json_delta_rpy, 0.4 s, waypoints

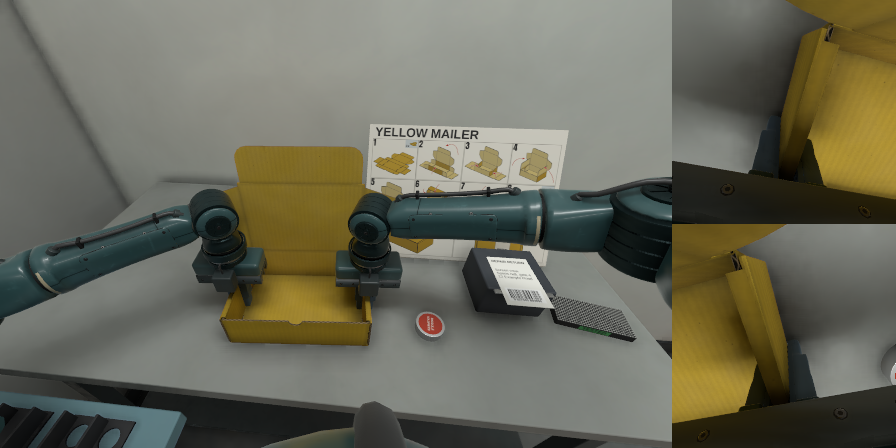R 445 -6 18, 0 -1 -100, 9 -100 1, 9. L 421 233 22, 1 1 -100, 10 -99 -1, 9. Base. Head 7 39. Camera 112 10 480, 77 10 -63, 12 -99 0

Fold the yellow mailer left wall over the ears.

{"right": {"position": {"x": 1.0, "y": 0.2, "z": -1.0}, "rotation": {"roll": -0.5, "pitch": -0.1, "yaw": 0.0}, "grip": 0.28}, "left": {"position": {"x": -0.1, "y": 1.1, "z": -1.2}, "rotation": {"roll": 0.4, "pitch": 0.6, "yaw": 0.5}, "grip": 0.27}, "base": {"forward": -0.1, "left": -0.3, "turn_left": 0.0}}
